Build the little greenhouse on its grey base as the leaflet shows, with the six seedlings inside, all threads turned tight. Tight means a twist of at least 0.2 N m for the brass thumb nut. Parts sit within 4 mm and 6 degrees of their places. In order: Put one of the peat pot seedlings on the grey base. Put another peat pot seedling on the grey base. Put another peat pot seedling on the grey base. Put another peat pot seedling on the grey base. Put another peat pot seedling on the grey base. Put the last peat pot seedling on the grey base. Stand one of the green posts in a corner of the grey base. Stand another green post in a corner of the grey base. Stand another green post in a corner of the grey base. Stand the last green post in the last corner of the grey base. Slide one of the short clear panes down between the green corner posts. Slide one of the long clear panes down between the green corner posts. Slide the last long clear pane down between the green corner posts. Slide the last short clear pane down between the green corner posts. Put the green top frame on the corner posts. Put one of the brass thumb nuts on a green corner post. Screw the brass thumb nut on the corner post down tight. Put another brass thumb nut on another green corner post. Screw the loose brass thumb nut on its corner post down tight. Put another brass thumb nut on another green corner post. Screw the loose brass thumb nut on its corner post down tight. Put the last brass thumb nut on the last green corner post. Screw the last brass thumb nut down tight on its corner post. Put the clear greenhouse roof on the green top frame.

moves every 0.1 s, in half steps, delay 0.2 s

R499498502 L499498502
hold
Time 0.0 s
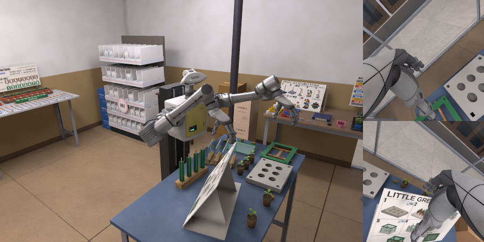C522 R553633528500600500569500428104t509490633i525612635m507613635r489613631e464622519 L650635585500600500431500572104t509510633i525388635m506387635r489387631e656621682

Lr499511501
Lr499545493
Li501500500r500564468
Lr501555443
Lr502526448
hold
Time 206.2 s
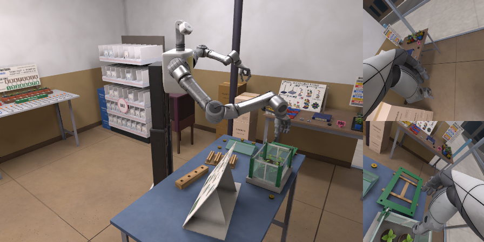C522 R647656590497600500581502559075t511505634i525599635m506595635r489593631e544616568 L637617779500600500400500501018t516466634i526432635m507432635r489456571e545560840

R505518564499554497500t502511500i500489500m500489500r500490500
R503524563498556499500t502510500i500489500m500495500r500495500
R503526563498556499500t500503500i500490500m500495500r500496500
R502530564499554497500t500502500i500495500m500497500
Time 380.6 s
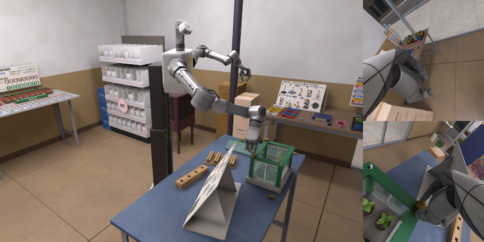C522 R597667544500600500454500411012t515530634i517568635m507548568r489547561e528588545 L637617779500600500400500501018t516466634i526432635m507432635r489456571e545561840

R498496499500446500500t500498500i500503500e474476484
R496498500501430498500t500496500i500503500
R496498500501424498500
R496498500501422498500
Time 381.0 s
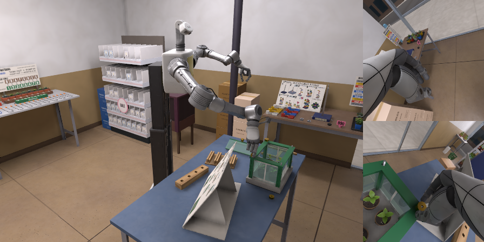C522 R598667543500600500488500401015t515528634i517571635m507548568r489547561e522584542 L637617779500600500400500501018t516466634i526432635m507432635r489456571e545561840

R497498501501428498500t500500499i500501500m500499505r500498504
R497498501501456498500t500501500i500502500m500498508r500497507e472474490
R497500501501484498500m500499509r500497507
Rm500498505r500499506
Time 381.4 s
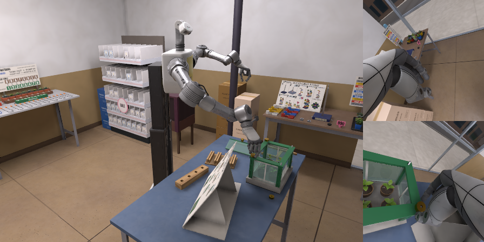C522 R597667543500600500535500406017t515527634i517573635m507547572r489545564e513578539 L637617779500600500400500501018t516466634i526432635m507432635r489456571e545561840

R498498499m500499503r500500504
Rm500500502r500500503
Rm500501502
R496498500
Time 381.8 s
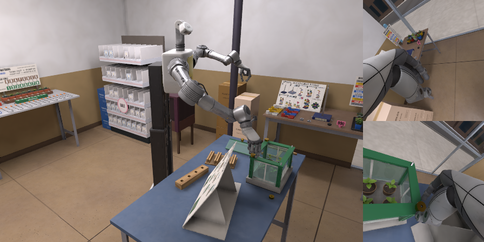C522 R598667543500600501536500407016t515527634i517574635m507546578r489543571e512577538 L637617779500600500400500501018t516466634i526432635m507432635r489456571e545561840

Rm500501502
hold
hold
R497502501t501503500i500497500
R496504503500498500500t501505500i500496500
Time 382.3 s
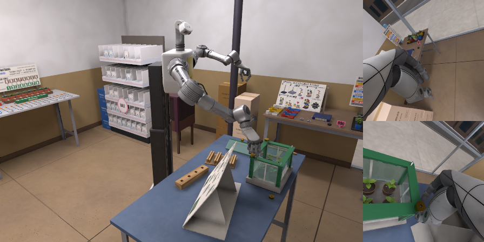C522 R597667543500600501536500407017t515527634i517574635m507547580r489543571e512577538 L637617779500600500400500501018t516466634i526432635m507432635r489456571e545561840

hold
Rt501504500i500496500
Rt500501500i500496500
Rt500499500i500496500
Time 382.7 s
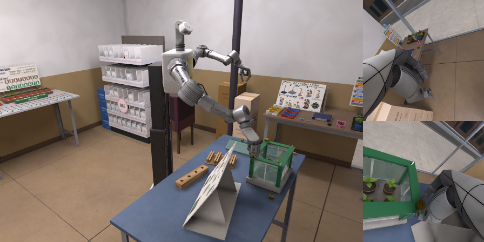C522 R597668544500600501537500407010t515532634i517570636m507547580r489543571e512578538 L637617779500600500400500501018t516466634i526432635m507432635r489456571e545561840

Rt500507498i500494498
R498500499500502500500t502521493i503482493m500500497r500501497
R498500499500514500500t504533487i505471487r500500497
R497498501500530500500t504535485i506469486m500500496r500500497
R499498502500560500500t504534486m500500497r500500497
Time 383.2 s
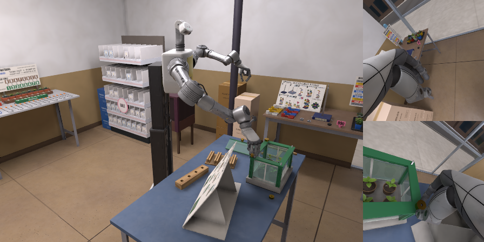C522 R597668544500600501533501406008t516533634i518567635m507547578r489544569e513578539 L637617779500600500400500501018t516466634i526432635m507432635r489456571e545561840

R500498500500588500500t504533486m500500497r500500497
R500498500499602502500t504533486m500500497r500500497e572542531
R499498502499598502500t504534486m500500497r500501497
R499498502499560502500t504534486i506471487m500500497r500501497
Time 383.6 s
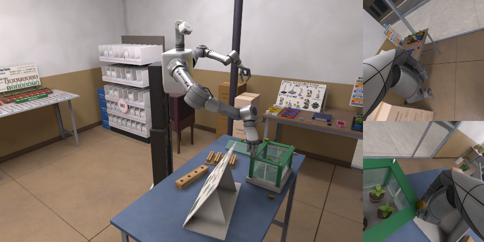C522 R597668544501600501475501403008t516533634i517566634m507547574r489544565e523586543 L637617779500600500400500501018t516466634i526432635m507432635r489456571e545561840

R497498501499522502500t504534486m500500497r500501497
Rt504534485m500500497r500501497
Rt504534485m500500497
Rt502526490i504477491r500501499
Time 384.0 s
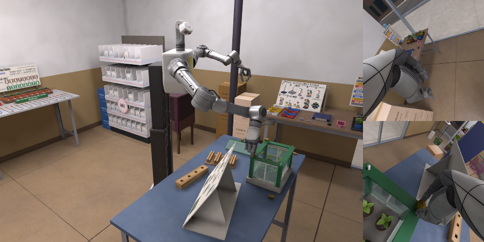C522 R597668544501600500450501413008t516533634i517567635m507547570r489545562e528589545 L637617779500600500400500501018t516466634i526432635m507432635r489456571e545561840

Rt500509498i501492498m500500501r500500501
Rt500499500i500500499r500499501
R498498499i500501500r500499501
Rt500499500m500500501
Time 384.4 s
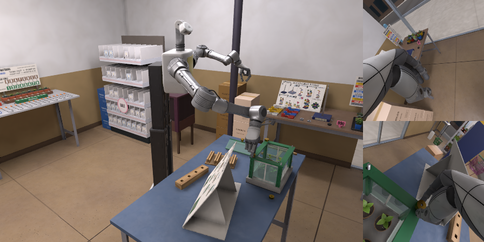C522 R597668544500600500450500413009t516532634i516568635m508547570r489545561e528589545 L637617779500600500400500501018t516466634i526432635m507432635r489456571e545561840

R498496499500498500500
R498494499500492500500t500498500i500502500
R498494499500470500500t499496500i500504500
R496496498500446500500t499496499i500503500
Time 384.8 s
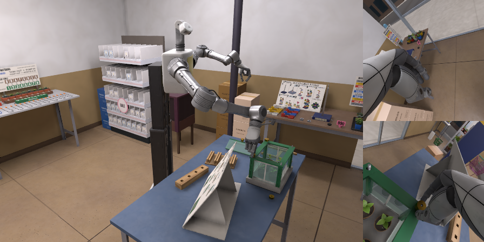C522 R597667544500600500455500411013t515530634i516570635m508547571r489545562e528588545 L637617779500600500400500501018t516466634i526432635m507432635r489456571e545561840

R496498500501430498500m500500502r500499503e461470480
R496498500501426498500t500499500m499500506r500499506
R497498501501426498500i500501500m499500507r500499506
R497500501501434498500m499500506r500500506
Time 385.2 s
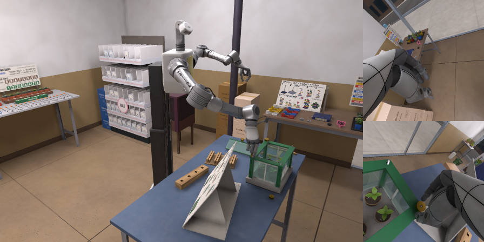C522 R597667544500600500498500400017t515526633i516573635m507547573r489544564e520583541 L637617779500600500400500501018t516466634i526432635m507432635r489456571e545561840

R499500502501458498500t500501500m500500502r500500504
Rm500500502
Rm500500502
R497498501r500500501
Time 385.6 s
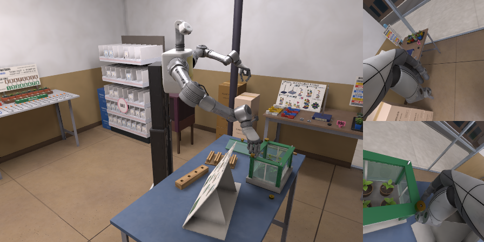C522 R597667544500600500530500404017t515527634i517574635m507547578r489544571e513579539 L637617779500600500400500501018t516466634i526432635m507432635r489456571e545561840

Rt500501500
R496502498t501504500i500496500
R496504498
Rt501504500
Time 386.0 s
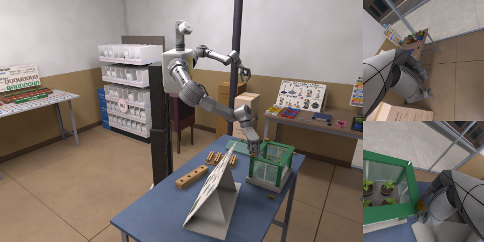C522 R597667544500600501529501404014t515529634i517572635m507547580r489544571e513579539 L637617779500600500400500501018t516466634i526432635m507432635r489456571e545561840

Rt501503500i500496500
Rt500498500i500496500
Ri500496500
Rt500501500i500499500
Rt501515497i501488496m500500499r500500498
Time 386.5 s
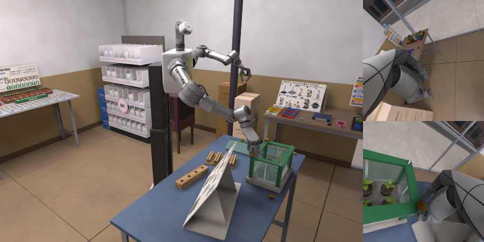C522 R597668544500600501529501404012t515529634i517568636m507547580r489544571e513580539 L637617779500600500400500501018t516466634i526432635m507432635r489456571e545561840

Rt503527491i504476490m500500497r500500497
R497500501500502500500t504534486i506468485m500500496r500500497
R497498501500514500500t503533486r500500497
R497498501500528500500t503533487i506468485m500500497r500500497e528510508
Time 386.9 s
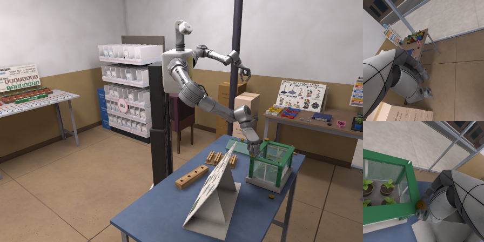C522 R597668544500600501527501404008t516533634i517566635m507547577r489544569e513580539 L637617779500600500400500501018t516466634i526432635m507432635r489456571e545561840

R500498500500550500500t503532487m500500497r500500497
R500498500500566500500t503533486m500500497r500500497
R500498500499564502500t503533486m500500497r500501497
R500498500499556502500t503533486i505469485m500500497r500501497
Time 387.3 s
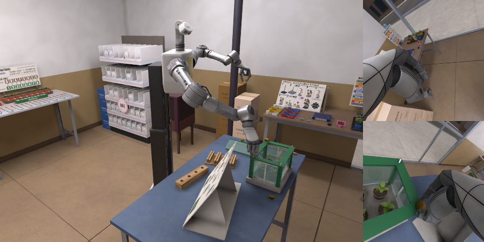C522 R597668544501600501489501401008t516532634i518566635m507547573r489544565e520584541 L637617779500600500400500501018t516466634i526432635m507432635r489456571e545561840

R500498500499554502500t503533486m500500497r500501497e542520520
R500498500500550500500t503533486m500500497
R500498500500532500500t504533486m500501497r500501498
Rt504533486
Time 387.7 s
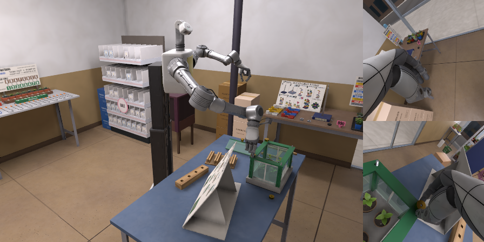C522 R597668544501600501456501410008t516533634i518566635m507547570r489545562e527588545 L637617779500600500400500501018t516466634i526432635m507432635r489456571e545561840

Rt504533486r500502499
Rt504533486m500501499
Rt502526491i503476490
Rt501509498i501492498r500499500
Rt500499500i501500500m500499501
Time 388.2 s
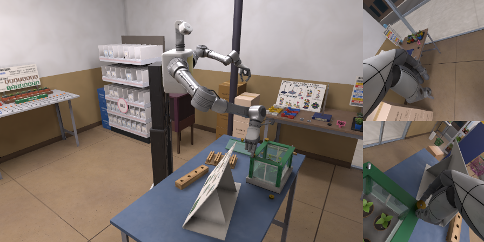C522 R597668544500600501452501412009t516533634i518566635m507549568r489547560e528589545 L637617779500600500400500501018t516466634i526432635m507432635r489456571e545561840

Ri501501500m500499501
hold
R499496497500498500500t500500499i500500499
R499494497500490500500t500498500i501502500
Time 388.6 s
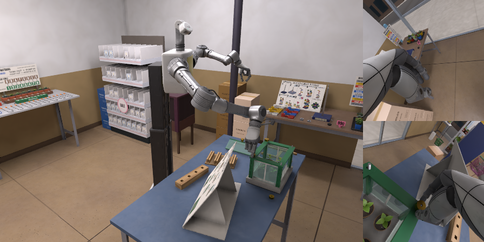C522 R597668544500600501452501412012t515530634i518568635m507548568r489546560e528589545 L637617779500600500400500501018t516466634i526432635m507432635r489456571e545561840

R498496499500468500500t499496500i500505500m500499503r500499503
R497498501498446499500t499496500i499506500m500500506r500499506
R496498500499430497500t499498500i498503500m500500506r500499507e463472481
R496498500501424498500i499501500m500500507r500499506
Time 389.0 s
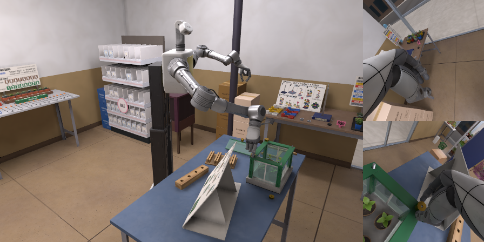C522 R598667544500600500467500406015t515528634i518572635m507547570r489545562e524586543 L638617779500600500400500501018t516466634i526432635m507432635r489456571e545561840

R498498499501422498500t500501500m500500506r500499505
R498498499501426498500m500500502
R497498501501452498500m500500502r500500502
R497498501501482498500i499500500m500500502r500500501
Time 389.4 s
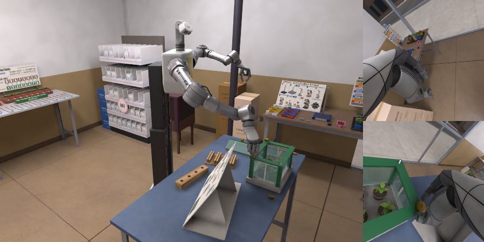C522 R597667543500600500522500402018t515527634i517574635m507547578r489544570e514580539 L637617779500600500400500501018t516466634i526432635m507432635r489456571e545561840

Rr500500501
hold
hold
hold
